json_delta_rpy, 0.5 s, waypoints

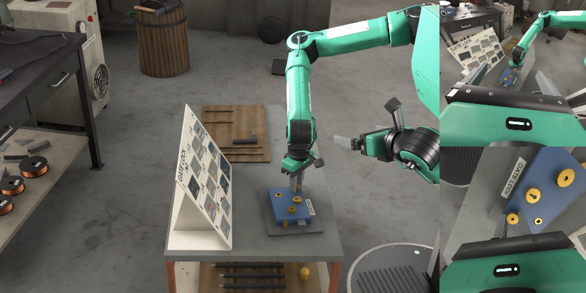R 538 -34 55, -1 0 -100, 80 60 0, 24. L 498 285 449, 25 -89 -37, -97 -26 -4, 110. Base. Camera 996 1310 1152, -13 -82 -56, -99 16 -1

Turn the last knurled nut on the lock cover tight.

{"right": {"position": {"x": 0.2, "y": 0.0, "z": 0.0}, "rotation": {"roll": -0.3, "pitch": 0.0, "yaw": -63.8}, "grip": 0.17}, "left": {"position": {"x": 0.2, "y": 0.2, "z": -0.2}, "rotation": {"roll": 0.0, "pitch": -0.1, "yaw": 0.0}}, "base": {"forward": 0.0, "left": 0.1, "turn_left": 0.0}}
